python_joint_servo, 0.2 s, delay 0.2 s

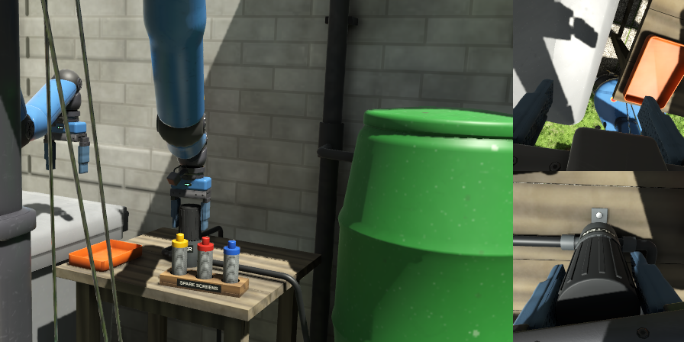R joints -22 33 52 0 -85 14, 585 -17 909, 0 0 -100, -13 99 0, 67. L joints 14 23 91 0 -114 -14, 546 336 1030, 0 0 -100, 0 -100 0, 94. Torso joints 815. Base. Camera -794 -678 1297, 93 33 -16, 34 -94 4
right.servo_j([-0.376, 0.579, 0.908, -0.002, -1.487, 0.251])
right.gripper.move(0.067)
left.servo_j([0.252, 0.402, 1.582, 0.000, -1.984, -0.252])
left.gripper.move(0.094)
torso.move(0.815)
base.move(0.000, 0.000, 0.000)

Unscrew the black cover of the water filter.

right.servo_j([-0.375, 0.579, 0.909, -0.001, -1.488, 0.344])
right.gripper.move(0.029)
left.servo_j([0.252, 0.402, 1.581, 0.000, -1.984, -0.252])
